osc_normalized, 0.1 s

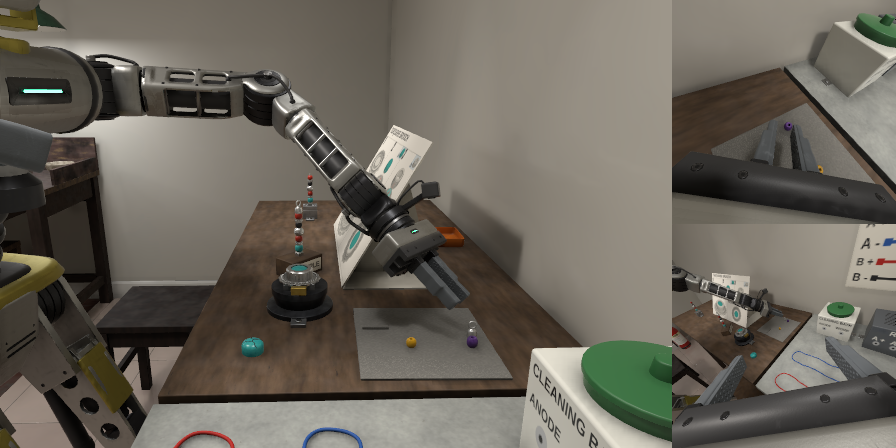R 321 -336 313, 66 65 -38, 73 -68 9, 110. L 661 37 65, 65 -48 -59, -59 -81 0, 20. Base. Camera 544 -606 346, -8 96 -27, 100 8 0

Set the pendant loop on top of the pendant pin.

[0.000, 0.000, 0.000, 0.000, 0.000, 0.000, -1.00, 0.023, -0.002, -0.037, 0.001, -0.002, -0.014, 0.64, 0.000, 0.000, 0.000]
